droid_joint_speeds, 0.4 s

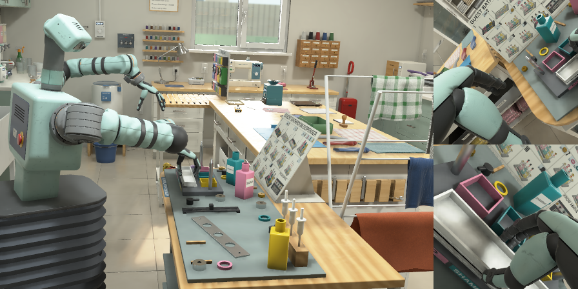R joints 82 15 -74 75 75 -109 134, 556 39 54, 0 1 -100, 93 -37 -1, 38, tips 14 14 105, 20 64 105, 5 64 105. L joints 84 88 -58 114 109 -76 52, 500 263 274, 0 0 -100, -94 35 0, 81, tips 13 10 103, 18 -89 104, 3 -90 105. Torso joints 251. Base. Camera -365 -1583 631, 53 82 -24, 84 -53 5

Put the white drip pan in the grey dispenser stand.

[-0.01, 0.00, -0.01, 0.00, -0.01, 0.01, 0.00, 0.71, -0.004, -0.018, 0.008, 0.000, 0.009, 0.002, 0.002, 0.011, 0.005, 0.00, 0.00, 0.00, 0.00, 0.00, 0.00, 0.00, 0.00, 0.000, 0.000, 0.000, 0.000, 0.000, 0.000, 0.000, 0.000, 0.000, 0.000, 0.000, 0.000, 0.000]
